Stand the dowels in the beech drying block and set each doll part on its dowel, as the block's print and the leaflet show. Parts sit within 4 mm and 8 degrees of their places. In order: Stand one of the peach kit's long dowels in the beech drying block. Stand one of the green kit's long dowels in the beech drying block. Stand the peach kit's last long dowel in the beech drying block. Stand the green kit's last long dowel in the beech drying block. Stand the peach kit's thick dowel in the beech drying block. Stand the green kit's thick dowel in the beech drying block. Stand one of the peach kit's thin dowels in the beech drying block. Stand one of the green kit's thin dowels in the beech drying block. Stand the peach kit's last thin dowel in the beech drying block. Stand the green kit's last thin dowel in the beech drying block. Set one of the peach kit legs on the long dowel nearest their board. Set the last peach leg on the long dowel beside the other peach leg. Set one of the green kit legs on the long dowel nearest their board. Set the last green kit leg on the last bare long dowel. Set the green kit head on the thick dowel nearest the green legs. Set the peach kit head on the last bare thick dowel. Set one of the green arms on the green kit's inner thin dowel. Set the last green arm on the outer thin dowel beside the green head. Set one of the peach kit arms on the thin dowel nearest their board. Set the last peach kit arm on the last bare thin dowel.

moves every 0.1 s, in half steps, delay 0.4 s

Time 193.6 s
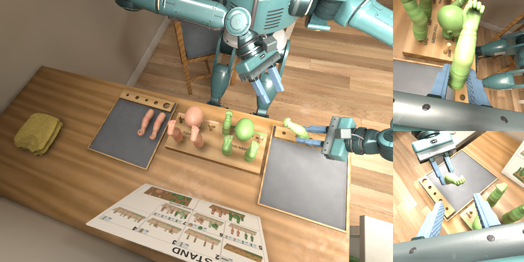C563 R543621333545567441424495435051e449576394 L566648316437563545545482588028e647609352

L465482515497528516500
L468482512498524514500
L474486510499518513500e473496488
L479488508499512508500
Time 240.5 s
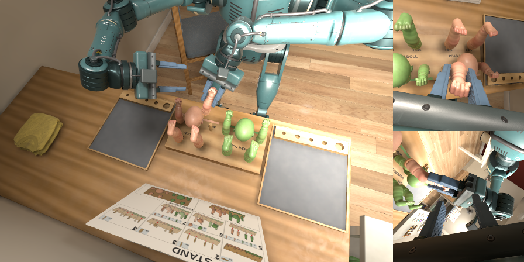C563 R481607343587543525509437577046e431599403 L497633340464587467416484551027e590576344

L502532501
L500520500
Le497498501
hold
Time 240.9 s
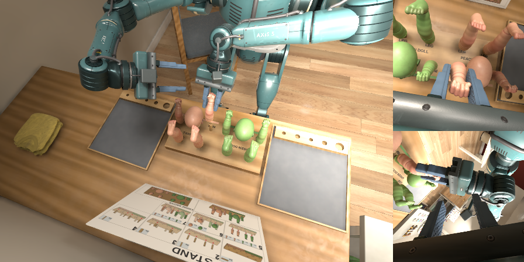C563 R481607343587543525509437577046e431598403 L498641340480588457407496536027e579575346

hold
hold
L500502500501500498500
L500508500
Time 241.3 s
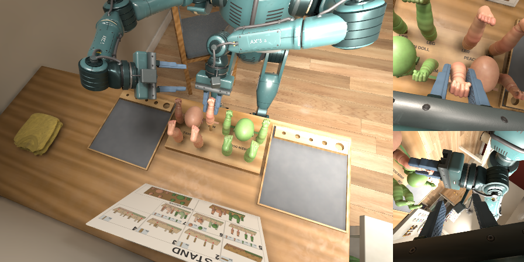C563 R482607343587543525509437577046e431598403 L498648340484588455405499532027e576577346

L501512498501498498500
L501512498
L500510500
L499512502
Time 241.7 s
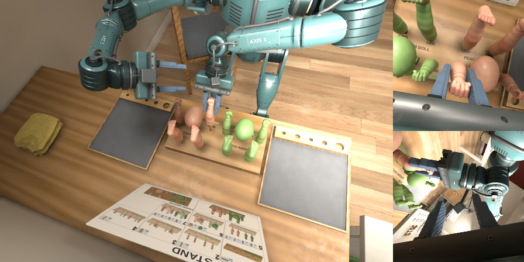C563 R481607343587543525509437577046e431598403 L498648340485588455405500532027e576577347

L500512500
L500512500
L500510500502500501500
L500510500503500499500
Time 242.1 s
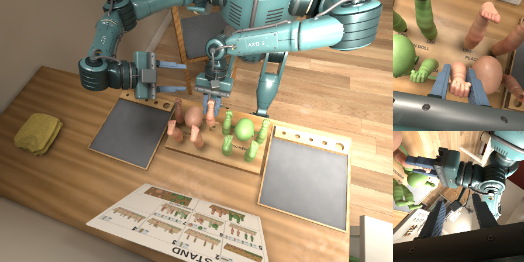C563 R481607343587543525509437577046e431598403 L498650340485588455405500531027e575578346

L500512496503500499500
L499512497503500499500
L499512497503500499500
L499510497503500499500
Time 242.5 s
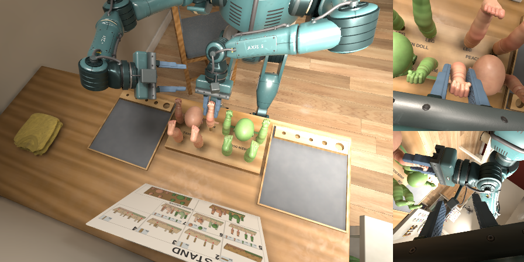C563 R481607343587543525509437577046e431598403 L498653340485588456405500531027e575580346

L499510497
L501512498
L500512500
L500510500
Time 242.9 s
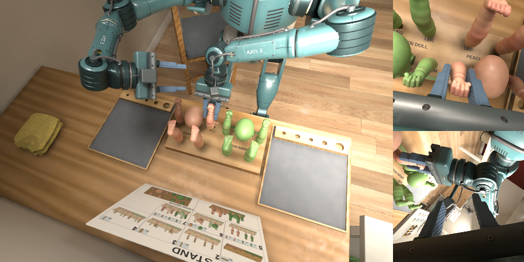C563 R481607343587543525509437577046e431598403 L498655339486589457405500531027e574581345

L499510502
L500510504497500501500
L502510505
L502508505497500501500
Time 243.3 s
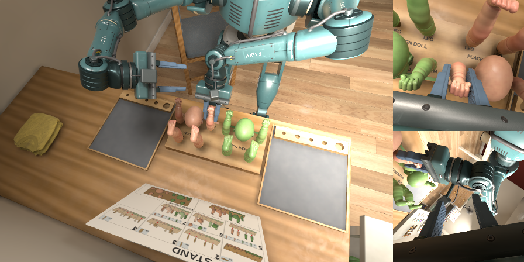C563 R481607343587543525509437577046e431598403 L498658339486590458405500531027e574583345

L501504503497500501500
hold
hold
L500500500500500500512
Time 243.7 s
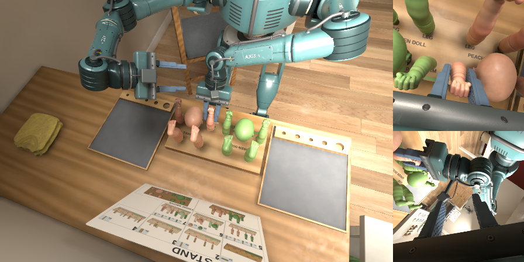C563 R481607343587543525509437577046e431598403 L498660339486589457405500531027e573584345

Le498494504
hold
hold
hold
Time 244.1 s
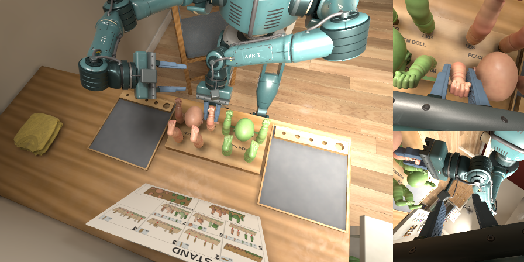C563 R481607343587543525509437577046e431598403 L498661340486589456405500531028e573584345

hold
L500500500500500500460
hold
hold
hold
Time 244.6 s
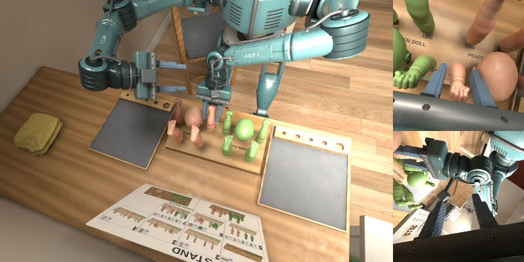C563 R481607343587543525509437577046e431599403 L498661340485589456405500531039e573583345

hold
hold
hold
hold
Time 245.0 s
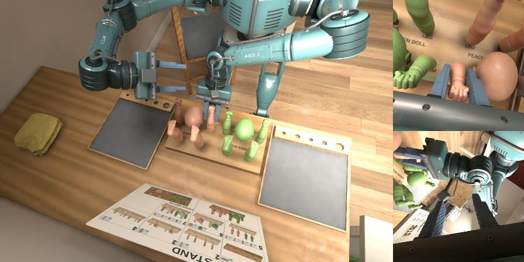C563 R481607343587543525509437577046e431599403 L498661340485589456405500531028e573583345

L499498497503500499500
L498496495505500498500
L499494493507500499500
L499494493508500497500
L498494495508500497500
L496494494508500497500
L498494495507500499500
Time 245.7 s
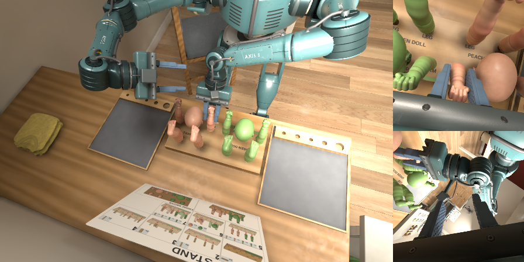C563 R481607343587543525509437577046e431599403 L498660339486589458405500531027e573584345

hold
hold
L501504503497500501500
L502508505
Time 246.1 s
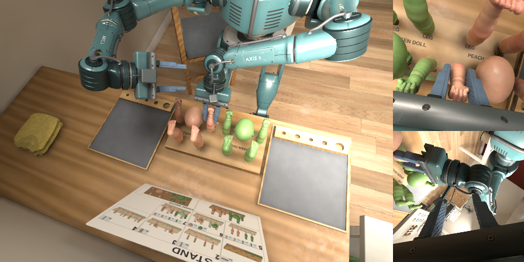C563 R481607343587543525509437577046e431599403 L497659338488592463405500531027e574584344

L502510505497500501500
L500508504497500501500
hold
hold
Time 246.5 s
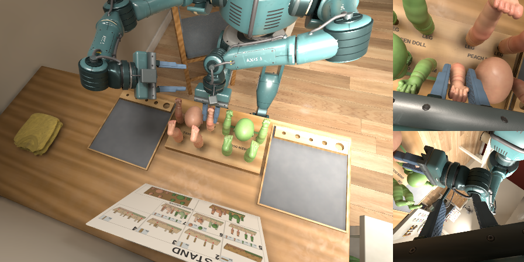C563 R481607343587543525509437577046e431599403 L497659338488593464405499531027e575585344

hold
L502500501500500500512
hold
hold
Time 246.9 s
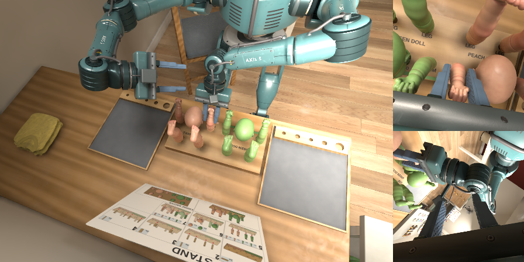C563 R481607343587543525509437577046e431599403 L498660339487592463405499531027e574585344

hold
hold
hold
L502482505
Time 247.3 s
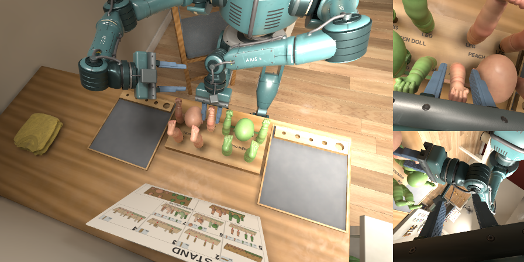C563 R481607343587543525509437577046e431599403 L498660339487592463405499531039e574585344

L505464513
L508446521e511464509
L509436528e512458512
L511430538e513456515
L516432547e515456516
L520438557e511458518
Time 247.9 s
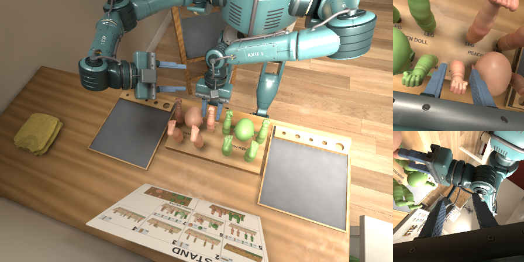C563 R481607343587543525509437577046e431599403 L498657340487592463405499531039e575583345

L523446565e509462519
L522456563e507468519
L517464554e503472517
L513472543
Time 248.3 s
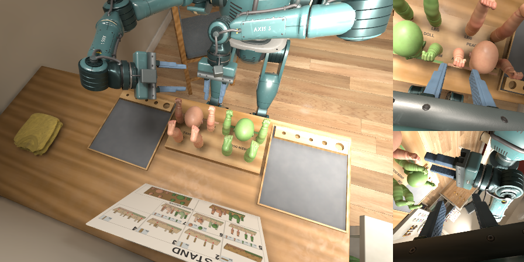C563 R481607343587543525509437577046e431598403 L502640350487592463405499531039e578573348

L510480531
L506490516
hold
hold
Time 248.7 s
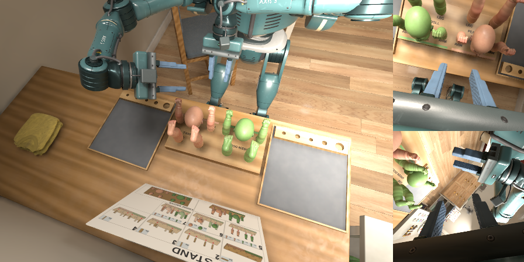C563 R481607343587543525509437577046e431599403 L506631363487592462405499531039e580566352

hold
L500500500
hold
hold
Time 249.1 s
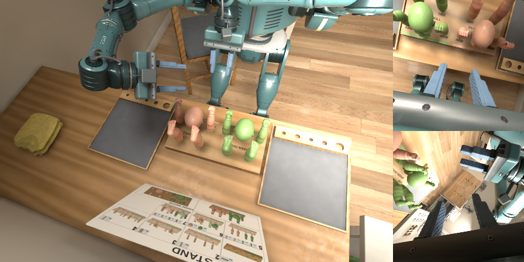C563 R481607343587543525509437577046e431598403 L507629366487592463405499531039e580564353

hold
hold
hold
hold
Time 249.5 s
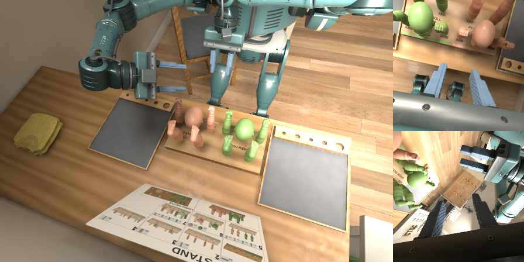C563 R481607343587543525509437577046e431598403 L507629366487592463405499531039e580564353

hold
hold
hold
hold
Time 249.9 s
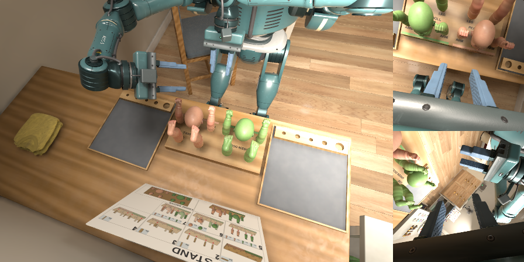C563 R481607343587543525509437577046e431598403 L507629366487592463405499531039e580564353

done
